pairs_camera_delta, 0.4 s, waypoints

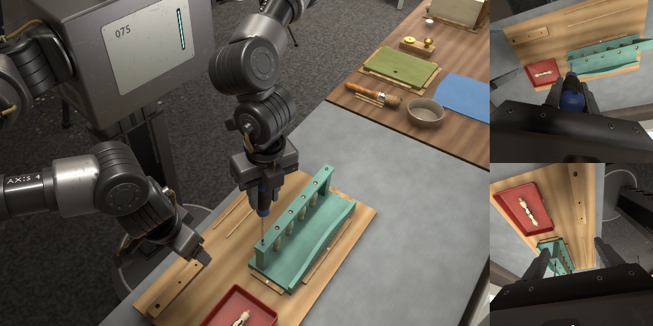R -111 162 831, 21 46 86, -79 -44 42, 84. L 35 66 810, 2 68 74, 90 -33 28, 32. Base. Camera 925, -2 -67 -74

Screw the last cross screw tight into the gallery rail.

R: position x=+1 y=-1 z=+1 rotation rx=+0.0 ry=+0.2 rz=-0.1 | L: position x=+2 y=+3 z=+2 rotation rx=+0.8 ry=+31.4 rz=+34.5 grip=-32 | base forward=+0 left=+0 turn_left=+0.0
